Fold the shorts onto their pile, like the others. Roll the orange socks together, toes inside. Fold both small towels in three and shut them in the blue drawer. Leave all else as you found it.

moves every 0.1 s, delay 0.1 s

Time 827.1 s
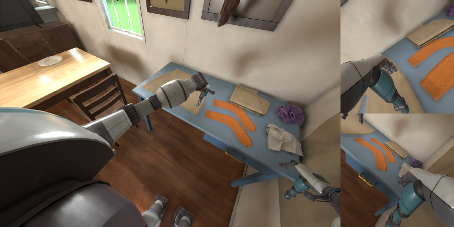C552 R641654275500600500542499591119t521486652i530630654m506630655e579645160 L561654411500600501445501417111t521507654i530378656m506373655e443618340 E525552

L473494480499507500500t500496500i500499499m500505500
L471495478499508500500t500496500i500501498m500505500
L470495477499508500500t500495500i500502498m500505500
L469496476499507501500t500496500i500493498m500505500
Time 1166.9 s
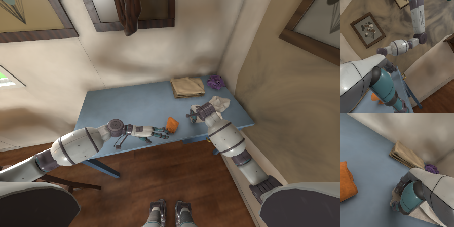C552 R545677382500600500499500600026t521536653i530583654m506581654e605643259 L481663331556583505418556494119t521513652i530376655m506370654e352606255 E500552

R501496499500500500500 L499491503499495502500t500496501i500499499m500502500
R502490500501500500500t500498500m500502500 L499486505499492503500t500497501i500499500
R504485500502500500500t500498500 L499482506499489504500t500494502i500503501m500502500
R505481499502500500500t500494500i500503500m500506500 L500480507499487505500t500498500i500497499
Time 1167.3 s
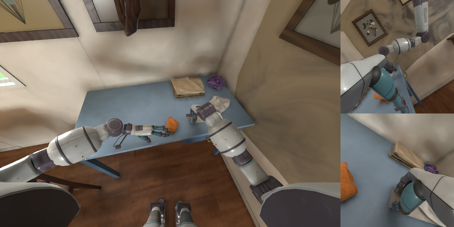C552 R546675381500600501499499600027t521535653i530584654m506581654e606642258 L481660332554584507417554488116t521510653i530376655m506372654e350602255 E500552

R507482499502500500500t501497500i500501500m500503500 L501480508499486505500t500496500i500501499m500505500e486468512
R507484499502500501500t501496500i500503500m500504500 L502484508499487504500i500505499m500505500
R508487499502500501500 L502487508500488504500t500496500i500506499m500505500
R509488498t500498500i500502500m500502500 L503491507499489504500t500496500i500505498m500505500
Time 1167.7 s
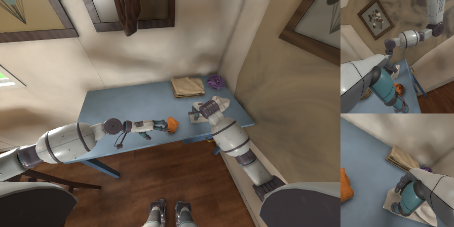C552 R548668382500600504499496600035t521530653i530586654m506586654e609641259 L481652337546588514417548472108t522506653i530379656m506376654e345591260 E500552

R513486498502499500500 L506490508498490504500t500495500i500500499m500505500
R517485498502498500500t500499500i500501500m500501500 L507491510497489504500t500496500i500502500m500505500e510524493
R523486496502497500500t500498500m500501500 L511491514497487504500t500496500i500504500m500505500e517537492
R530483496502497500500i500501500m500501500 L514491517497486505500t500496500i500505500m500505500e524543495
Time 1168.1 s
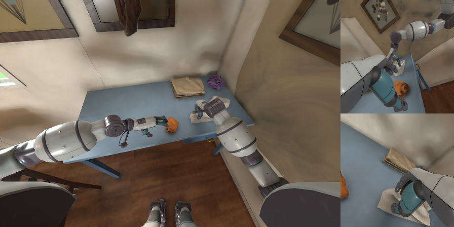C552 R553663381500600507498493600039t521529653i530588654m506588654e613639256 L483648340539590518419543459097t522500653i530383655m506382654e346592261 E500552

R537482496502497500500i500501500m500501500 L519490520497485506500t500496500i500505500m500505500e531546503
R540482496502498501500t500499500i500501500m500502500 L522491521497485506500t500496500i500505500m500505500e536546509
R542487495502497501500t500499500i500501500 L524493521497485505500t500496500i500505500m500505500
R543487495502497500500t500498500i500501500 L525494521497485506500t500496500i500505500m500505500
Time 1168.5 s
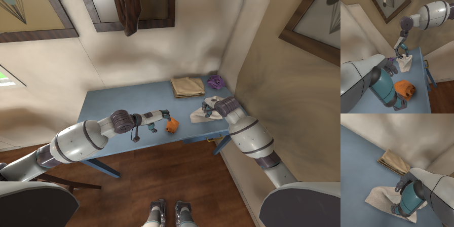C552 R566655380499600510494490599041t521527653i530589654m506589654e625633252 L489645347529594520426535442086t522496653i529390655m506388654e357609262 E500552

R542486496502497500500i500501500m500501500 L527495521497485506500t500496500i500505500m500505500
R541489496502498500500i500501500 L528497520497485506500t500496500i500505500m500505500
R539493496502497501500t500499500i500501500m500501500 L529500519497485505500t500496500i500505500m500505500
R538494497503497501500t500499500i500502500m500501500 L530501518497485504500t500496500i500505500m500505500
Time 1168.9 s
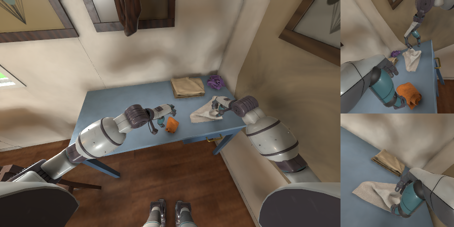C552 R583650378499599513490487599044t521526653i530590655m506591654e637624245 L499643356519596520438527426076t522491653i529396655m506394654e375624270 E500552

R537494497502497501500 L533504518497485503500t500496500m500505500
R538494498502497500500t500499500m500501500 L535506518497485503500t500496500i500504500m500505500
R538495499502496500500t500498500i500501500m500501500 L537509519497485503500t500496500i500504500m500505500
R537497498503496501500m500501500 L539511519497485503500t500496500i500504500m500505500e561516521
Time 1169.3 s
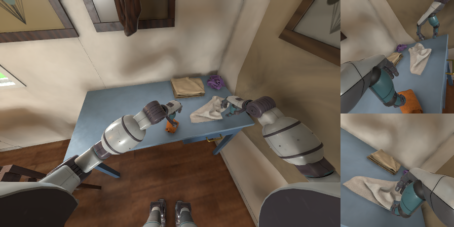C552 R598647377498599516486484598047t521525653i530592655m505592654e647614238 L511644363511598518454521414065t522487653i529401655m506400654e397635278 E500552

R535497499503497501500 L538512518497486503500t500496500i500503500m500504500e558511519
R532498499502497501500 L536511517497488503500t500496500i500503500m500503500
R526498500502498500500 L529510513498491502500t500496500
R519500499501498500500 L522509509498493502500t500496500
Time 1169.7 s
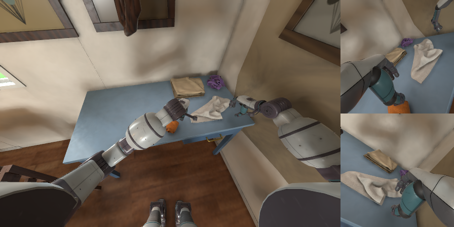C552 R612646377496598519481480596049t521523653i530593655m505592654e654605233 L525648371505599515471516405056t522482653i529405655m506406654e420640285 E500552

R510501499 L512506505i500502500m500501500
Lt500499500i501500500
Lt500499500i500501500
L500501499500500500500i500499500
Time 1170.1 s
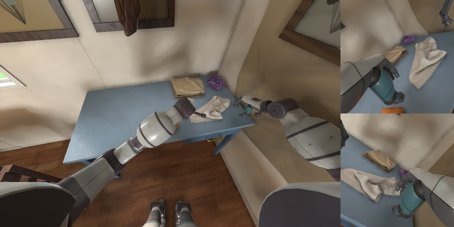C552 R617646377495598520479479596049t521523653i530593655m505593654e656601231 L530650374503599513477513404051t522478653i530407655m506407654e429641287 E500552

hold
hold
hold
R500502499 L500500500
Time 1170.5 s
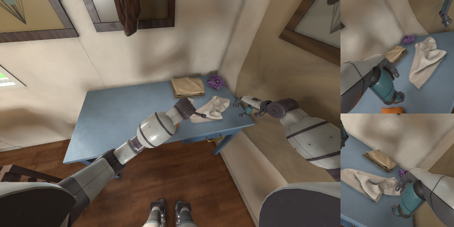C552 R617646377496598520479480596049t521523653i530593655m505593654e656602231 L531650373503599513477513403051t522478653i530407655m506407654e429641287 E500552

R500503499
hold
hold
hold
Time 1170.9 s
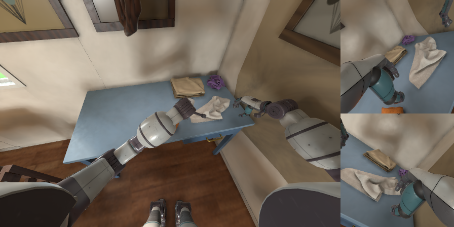C552 R617647376496598520479480596049t521523653i530593655m505593654e656602231 L531651373503599513477513404051t522478653i530406655m506407654e429641287 E500552

L505501501t500498500i500501500
L511502501t500495500i500503500m500501500
L519503502499499500500t500497500m500502500
L524505503t500497500
L528507504498499500500t499499500i500501500
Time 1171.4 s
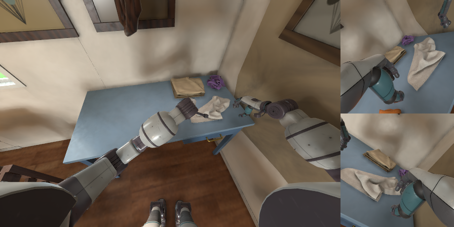C552 R617647376496598520479480596049t521523653i530593655m505593654e656602231 L535651374503599512478513403046t522475653i530409655m506408654e433641288 E500552

L529509504t499496500i500504500m500504500e525498508
L529510504498500501500t500496500i500505500m500505500e525497508
L528512504t500495500i500505500e525497506
L527513505498499500500t500496500i500504500m500505500e524498504
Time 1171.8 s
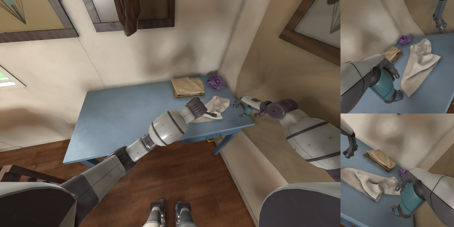C552 R617647376496598520479480596049t521523653i530593655m505593654e656602231 L546655375502600510479510403039t521472653i530412655m506412654e443641291 E500552

L526515505t500496499m500501500
L524516505498499500500t500499500m500501500
L522516505498499500500t500497500i500504500m500503500
L521518505497498500500t500497500i500505500m500505500
